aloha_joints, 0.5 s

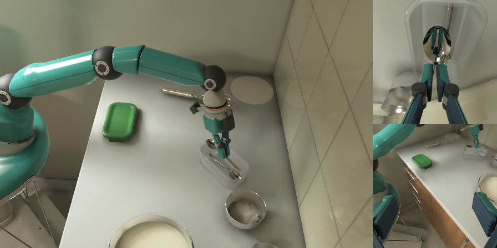R joints 2 23 81 50 94 74, 464 -81 309, -20 93 -31, 98 21 0, 96. L joints 31 46 37 -5 70 -36, 611 548 93, 36 -2 -93, 4 100 -1, 5. Torso joints 524. Camera 1031 -66 956, -48 51 -72, 68 73 6
[0.534, 0.797, 0.646, -0.084, 1.219, -0.626, 0.05, 0.027, 0.402, 1.414, 0.867, 1.635, 1.293, 1.00, 0.524]

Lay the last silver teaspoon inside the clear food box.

[0.546, 0.817, 0.760, -0.102, 1.096, -0.632, 0.00, 0.028, 0.402, 1.414, 0.867, 1.635, 1.293, 1.00, 0.524]
